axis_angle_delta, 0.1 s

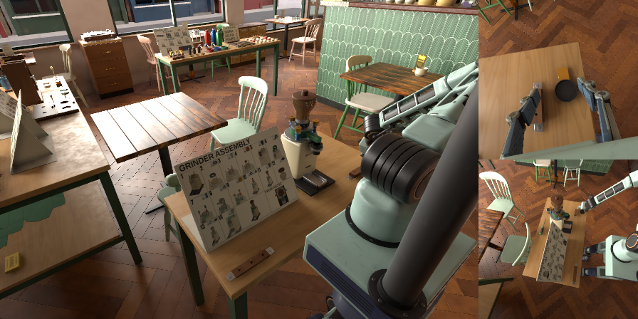R 279 -477 73, 7 -54 -84, -99 -13 0, 79. Base. Camera -136 486 734, 68 -46 -57, -58 -82 -3

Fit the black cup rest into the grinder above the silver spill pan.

position: -0.7 -0.8 -1.1; rotation: -0.37 -0.12 -0.92 4.1
base: 0.0 0.0 0.0
